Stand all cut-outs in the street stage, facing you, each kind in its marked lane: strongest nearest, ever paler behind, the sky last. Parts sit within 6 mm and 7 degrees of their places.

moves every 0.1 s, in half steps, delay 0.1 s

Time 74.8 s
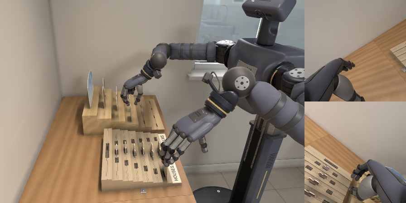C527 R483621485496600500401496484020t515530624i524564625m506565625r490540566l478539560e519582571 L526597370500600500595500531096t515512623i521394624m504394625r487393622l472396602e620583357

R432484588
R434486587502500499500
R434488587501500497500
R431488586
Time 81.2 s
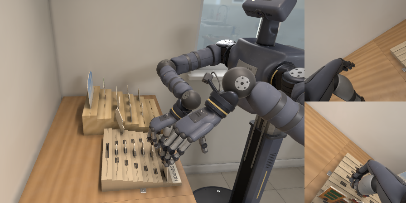C527 R513642435493600500402493484000t515542624i524551626m506551624r490541560l479541555e521592518 L526597370500600500595500531096t515512623i521394624m504394625r487393622l472396602e620582357

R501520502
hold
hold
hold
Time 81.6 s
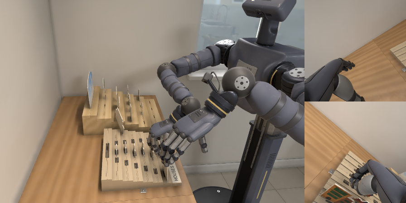C527 R513647435493600500402493484000t515542624i524551626m506551624r490541560l479541555e522595518 L526597370500600500595500531096t515512623i521394624m504394625r487393622l472396602e620582357

R498478501
R496460504r500500501
R486458521507496501500t500498500i500502500m500503501r500500502l500499501
R473466540513492503500t500491500i501511501m500510501l501499503e481468534
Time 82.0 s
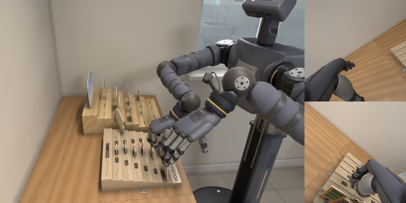C527 R512642436493600500402493483000t515542624i524551626m506551624r490541561l479540555e521593519 L526597370500600500595500531096t515512623i521394624m504394625r487393622l472396602e620582357

R457474562514488502500t500486501i502514501m500514501r500500502l500499504e477468556
R446480579516488501500t500488501i500512500r500500502e477472574
R440486586517488503500m500506500r500500502e481470577
R440492586515488504500r500500502l500500501
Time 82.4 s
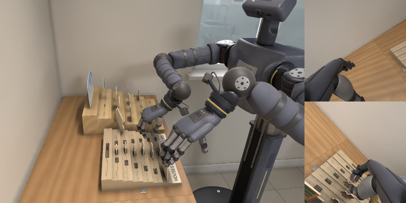C527 R502636450490599511404493474021t515529625i525565626m506565626r490541563l479539559e517587530 L526597370500600500595500531096t515512623i521394624m504394625r487393622l472396602e620582357

R442496585515488504500
R442498585517488503500r500499501
R440498586517488503500r500499501e500480576
R440498586514488502500e504478574
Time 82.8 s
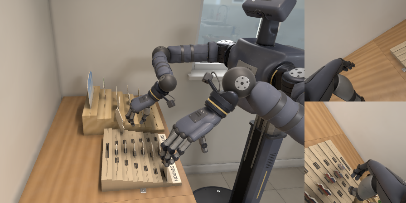C527 R489635470487597522407495465023t515528625i524566626m507566625r490541565l478539559e515582547 L526597370500600500595500531096t515512623i521394624m504394625r487393622l472396602e620582357

R440500586514488502500e507482568
R442500585515490504500e511488566
R448502575515490504500e511490553
R456502565512492501500e511492544
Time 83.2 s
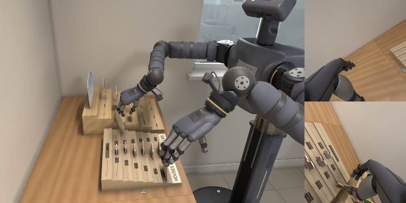C527 R476635489482593531410498456024t515528625i524566626m507566625r490540566l478539559e516578563 L526597370500600500595500531096t515512623i521394624m504394625r487393622l472396602e620582357

R464500552e510490538
R473500540
R487502522501500502500
R496500506
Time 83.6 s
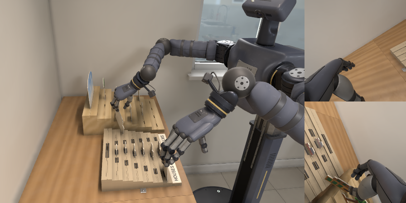C527 R469636499482592534411499454024t515528625i524566626m507566625r490540566l478539559e519577571 L526597370500600500595500531096t515512623i521394624m504394625r487393622l472396602e620583357

R500500500
hold
R500502500
R497510504
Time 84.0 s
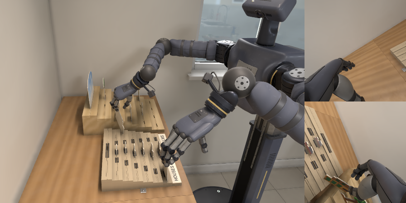C527 R469636499481592534411499454024t515528625i524566626m507566625r490540566l478539559e519577572 L526597370500600500595500531096t515512623i521394624m504394625r487393622l472396602e620583357

R496520506501500497500
R496526509
R493526508
R493526508502500499500
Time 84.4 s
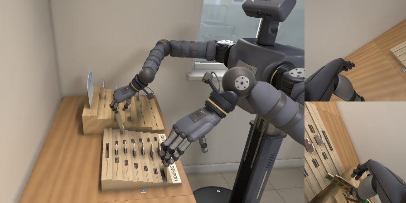C527 R468640501482592535411500454024t515528625i524566626m507566625r490540566l478539559e519578572 L526597370500600500595500531096t515512623i521394624m504394625r487393622l472396602e620583357

R495524507
R497514504
R499504503
hold
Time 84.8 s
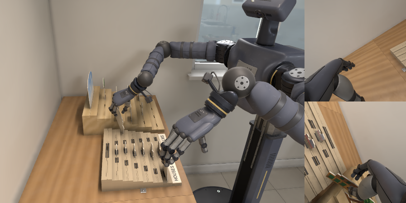C527 R467644502482592535411501454024t515528625i524566626m507566625r490540566l478539559e519581572 L526597370500600500595500531096t515512623i521394624m504394625r487393622l472396602e620583357

hold
hold
R500504500
R499508503
R497510504
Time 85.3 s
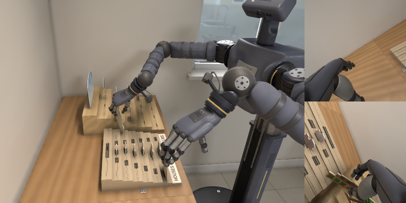C527 R467644502482592535411501454024t515528625i524566626m507566625r490540566l478539559e519581572 L526597370500600500595500531096t515512623i521394624m504394625r487393622l472396602e620583357

R498510505
R500510504
R499508503
R499504503
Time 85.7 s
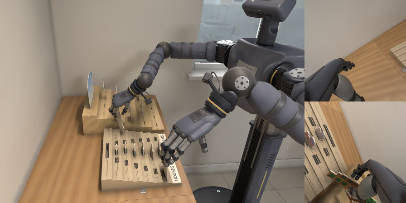C527 R466647503482592535411501454024t515528625i524566626m507566625r490540566l478539559e520582573 L526597370500600500595500531096t515512623i521394624m504394625r487393622l472396602e620583357

R498502501
hold
hold
Rt500506500i500494500m500496500
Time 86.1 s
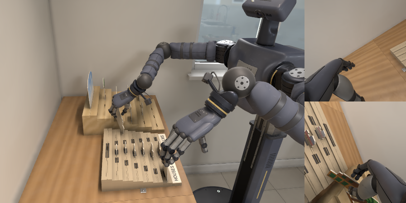C527 R466647503482592535411501454024t515528625i524566626m507566625r490540566l478539559e520582573 L526597370500600500595500531096t515512623i521394624m504394625r487393622l472396602e620583357

Rm500495500
Rt500506500i500493500m500495500
Rt500506500i500493500m500495500
Rt500506500i500493500m500495500
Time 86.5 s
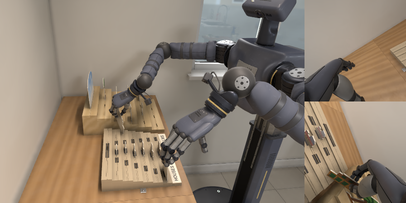C527 R466647503482592535411501454011t516534625i524559626m507561625r490540566l478539559e520582573 L526597370500600500595500531096t515512623i521394624m504394625r487393622l472396602e620583357

Rt499506500i499493500m500494500
Rt499506499i499495499m500494499
Rt500502499m500494500
Rt501507498i499495498m500498499
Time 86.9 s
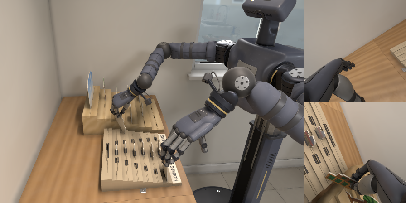C527 R466647503482592535411501454000t515539625i524553626m507555626r490540566l478539559e520582573 L526597370500600500595500531096t515512623i521394624m504394625r487393622l472396602e620583357

Rt502514496i499493498m499497498r500500498l500500498
Rt502520493i498490497m499495496r500500497l501500497
Rt502520492i497490496m499492495
Ri497489495m499491495r500500497l501501497
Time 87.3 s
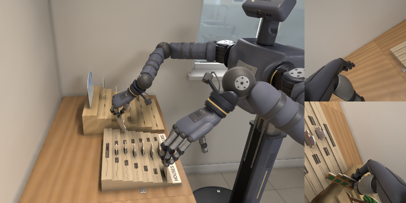C527 R466647503482592535411501454000t515540625i525552626m506555625r490540563l479539557e520582573 L526597370500600500595500531096t515512623i521394624m504394625r487393622l472396602e620583357

Ri497489496r500500497
Rl500500498
Rm500492496r500500497l500500498
hold
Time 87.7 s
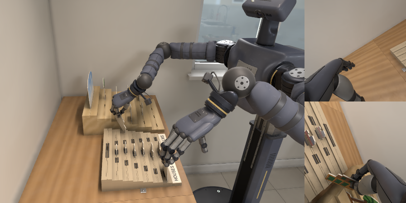C527 R466647503482592535411501454000t515540625i525551626m506555625r491540560l479540554e520582573 L526597370500600500595500531096t515512623i521394624m504394625r487393622l472396602e620583357

Rr500501497l500501498
R502492499
R501484502
R496478504r499501499l500501499
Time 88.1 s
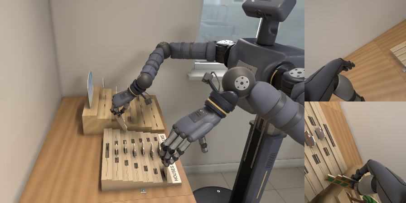C527 R466647503482592535411501454000t514540625i525551626m507555625r491541557l479541552e520582573 L526597370500600500595500531096t515512623i521394624m504394625r487393622l472396602e620583357

R492474506
R490466507
R490458507t503520492r500502499e500476504
R494446505e500470504
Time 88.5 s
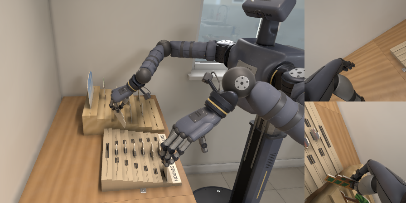C527 R465641504482592535411501454000t514540625i525551626m507555625r490542556l478542551e520580574 L526597370500600500595500531096t515512623i521394624m504394625r487393622l472396602e620583357

R499438503e500470504
R500434500e500470504
R500432500e501470502
R500432500e502472504
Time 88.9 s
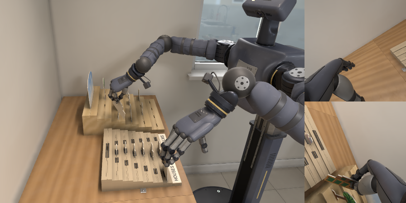C527 R464626505482592535411501454000t514540625i525551626m507555625r490543556l478542551e520573575 L526597370500600500595500531096t515512623i521394624m504394625r487393622l472396602e620582357

R500434500e501472497
R500434500e502470499 Le502496499
R500434500t504520492
R500438500
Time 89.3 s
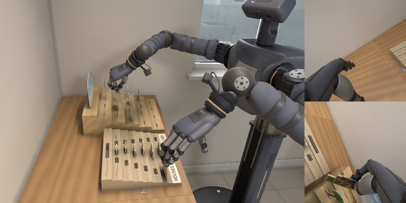C527 R464614505482592535411501454000t514540625i525551626m507555625r490543556l478542551e520567576 L526597370500600500595500531096t515512623i521394624m504394625r487393622l472396602e620583357

R500448500
R500458500
R500470500
R500482500
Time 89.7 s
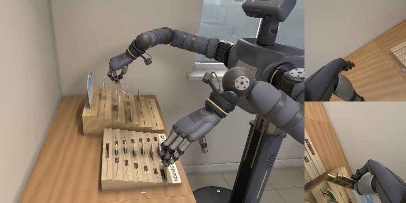C527 R464601505482592535411501454000t515540625i525551626m507555625r490543556l478542551e521562575 L526597370500600500595500531096t515512623i521394624m504394625r487393622l472396602e620582357

hold
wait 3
Li501500500r500508501l500501501
Li502500500m501500500r500538496l502520507
Li502500500m502500500r502563471l505552498
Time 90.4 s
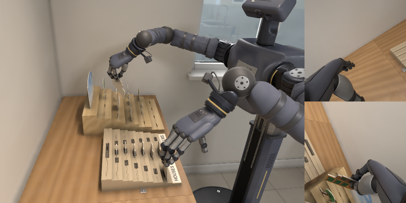C527 R464600505482592535411501454000t515540625i525551626m507555625r490543556l478542551e521561575 L526597370500600500595500531096t515512623i521394624m504394625r488395622l472396602e620582357

Lr502552450l507562471
Lr502524452l505539452
Lr501504474l501512463
Ll500499483
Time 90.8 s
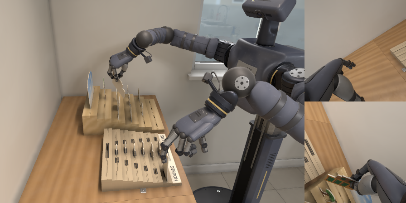C527 R464600505482592535411501454000t515540625i525551626m507555625r490543556l478542551e521561575 L526597370500600500595500531096t515512623i523394624m506394625r490460575l479462577e620582357

Rt505520492
R503498496496504496500 L499494507509500500500t500492501i501511501m500508500r500500499
R509496491491510491500 L496484518522498500500t500488501i501515501m500512500
R516494483487512488500 L492478524531496500500t500487501i500513500m500512500
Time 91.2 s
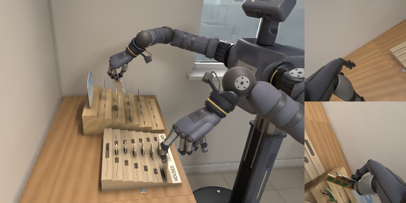C527 R464600504484593534411501455000t515540625i525551626m507555625r490543556l478542551e521561575 L526596371500600503595499531096t515510624i523398625m506396625r490460567l478461560e620582357

R521492476485514488500 L491476527534496501500t500488500i500511500m500512500
R528490468484514486500e495488480 L491476527536496500500t500487500i500512500m500512500
R537486459484514486500e494490479 L492476529536496500500t500488500i500512500m500512500
R544484453485514488500e492490471 L492478529536496500500t500488500i500512500m500512500
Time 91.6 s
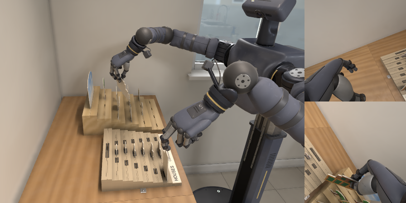C527 R469599499496597525407506463000t515540625i525551626m507555625r490543556l478542551e520560572 L524591377500596527594491533064t515493624i524416625m506413625r490460566l479461560e617582358

R548486449485514488500 L493478526536496500500t500490500i500512500m500512500
R547484447485514488500 L493478526533496499500t500491500i500507500m500512500
R547484447486514485500 L491478527533496499500t500491500i500505500m500505500
R548486449486512485500 L492480529536496500500t500497500i500503500m500505500
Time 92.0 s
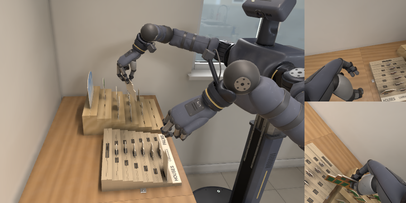C527 R479595488507599513404511473000t515540625i525551626m507555625r490543556l478542551e518559566 L523586384499586551593482532035t515480624i524431625m506428625r490460566l479461560e614583358

R548484449485514488500 L492480529536496500500t500496500
R549484446485514488500 L492478529534496501500t500497499i500502499m500502499l500500499
R549484446484514486500 L492478529534496501500t501488497i499506498m500506498r500499498l500500498
R550486448484514486500e497490468 L494480528536496500500t500498500i500501500m500501500r500499500l501500500
